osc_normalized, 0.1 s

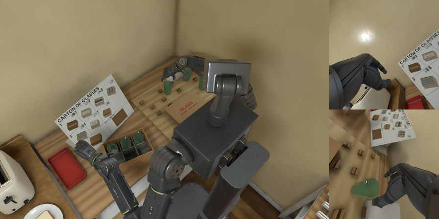R 627 -309 1002, 23 -13 -97, 49 87 0, 44, tips 12 1 104, 12 77 105, 5 36 62, -9 34 56, -18 33 50. L 473 377 1158, 69 14 -70, -69 -15 -71, 9, tips 13 -24 104, 13 -55 105, 6 -37 62, -9 -34 56, -18 -33 50. Base. Camera -174 449 2173, 44 -40 -81, -67 -74 0

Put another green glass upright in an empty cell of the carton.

[-0.001, 0.003, -0.012, 0.000, 0.000, 0.000, -0.09, -0.003, -0.013, 0.000, 0.000, 0.012, 0.000, 0.000, 0.000, 0.000, 0.000, 0.000, 0.000, 0.000, 0.000, 0.000, 0.000, 0.000, 0.000, 0.000, 0.000, 0.000, 0.78, 0.000, 0.000, 0.000, 0.000, 0.000, 0.000, 0.000, 0.000, 0.000, 0.000, 0.000, 0.000, 0.000, 0.000, 0.000, 0.000, 0.000, 0.000]
